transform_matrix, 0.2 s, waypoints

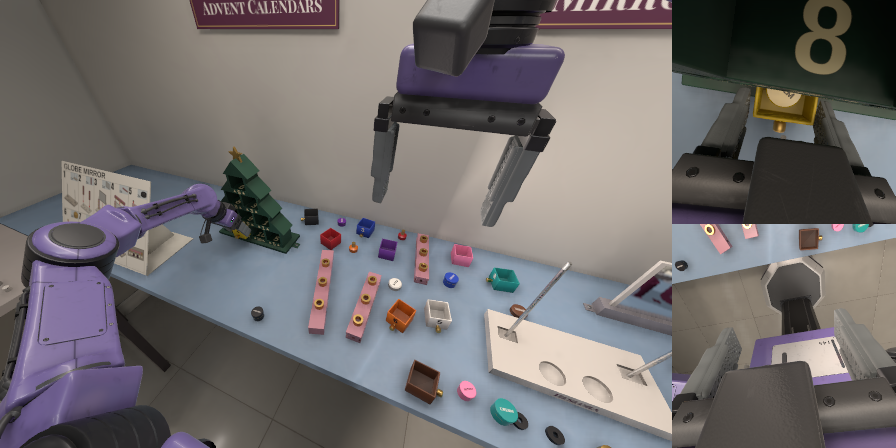R 358 22 1338, 0 0 -100, 0 -100 0, 94. L 614 605 914, 47 0 -88, 0 -100 0, 64. Base. Camera 130 33 1469, 72 30 -62, 38 -93 0
right matrix: 1.000 0.000 0.000 0.358 0.000 -1.000 0.000 0.022 0.000 0.000 -1.000 1.338; gripper: 0.094
left matrix: 0.882 0.003 0.471 0.614 0.002 -1.000 0.003 0.605 0.471 -0.001 -0.882 0.914; gripper: 0.064
base: 0.000 0.000 0.000

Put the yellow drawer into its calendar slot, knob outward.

left matrix: 0.882 0.003 0.472 0.609 0.002 -1.000 0.003 0.606 0.472 -0.001 -0.882 0.912
